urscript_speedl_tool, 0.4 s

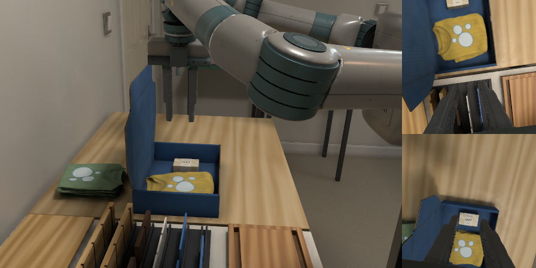R -37 264 1161, 0 100 0, 100 0 -6, 39. L -38 284 816, 1 100 8, 100 0 -5, 38. Base. Camera 557, 1 37 93, 100 -3 0

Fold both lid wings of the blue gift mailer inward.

speedl(in_tool([0.000, -0.120, -0.005, -0.01, 0.00, 0.00]), a=5) # right
rq_move(184) # right
speedl(in_tool([-0.017, -0.139, -0.042, 0.01, -0.10, 0.00]), a=5) # left
rq_move(186) # left
set_base([0.000, 0.000, 0.000])
